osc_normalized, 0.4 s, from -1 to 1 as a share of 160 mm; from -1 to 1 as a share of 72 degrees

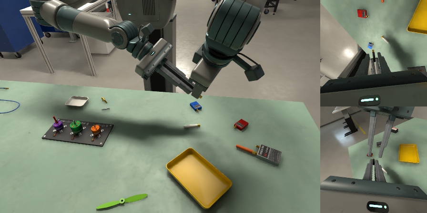R 630 324 132, 15 82 -55, 86 -38 -34, 8. L 651 358 145, -46 -20 -87, 85 -40 -36, 31. Camera 1137 385 481, -73 -23 -64, -26 96 -5

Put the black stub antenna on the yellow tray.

[0.000, 0.000, 0.000, 0.000, 0.000, 0.000, 1.00, -0.065, -0.031, -0.101, 0.000, 0.000, 0.000, 0.66]
